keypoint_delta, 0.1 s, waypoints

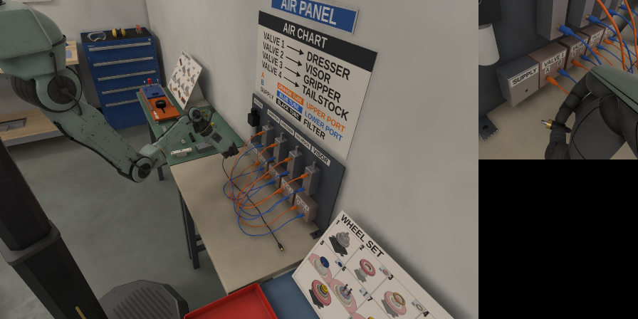R -38 805 1123, 25 90 37, 75 6 -66, 0, tips 22 42 128, 25 67 131, 8 54 76, -14 52 68. Base. Camera 889, 0 60 80, 100 -1 0

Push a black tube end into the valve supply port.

R512512498521499489518501475t501506497i501494497m500500500r500500500 B500500500
